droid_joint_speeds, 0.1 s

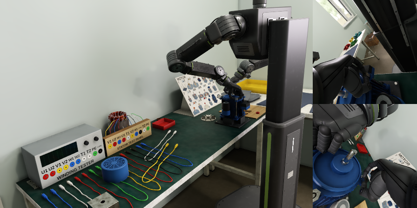R joints 27 55 -79 127 17 -40 30, 312 -82 167, 4 8 -100, 57 82 9, 2, tips 12 28 90, 19 48 92, 5 37 54, -8 33 49, -18 33 44. L joints 59 29 -112 117 79 -40 -49, 198 -16 166, -6 -7 -100, 65 75 -9, 2, tips 15 -28 90, 16 -49 92, 6 -37 54, -8 -34 49, -18 -34 44. Torso joints 871. Base. Camera -779 1151 627, 81 -50 -29, -55 -83 -8

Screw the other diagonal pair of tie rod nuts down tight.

[-0.09, -0.07, 0.07, 0.02, -0.10, -0.22, 0.17, 1.00, 0.000, 0.000, 0.000, 0.000, 0.000, 0.000, 0.000, 0.010, -0.006, 0.002, 0.008, -0.010, -0.003, 0.010, -0.008, 0.02, -0.02, -0.02, -0.01, 0.06, -0.02, -0.14, 1.00, 0.000, 0.000, 0.000, 0.000, 0.000, 0.000, 0.000, 0.000, 0.000, 0.000, 0.000, 0.000, 0.000, 0.000, 0.000, 0.001, 0.000, 0.000, 0.00]
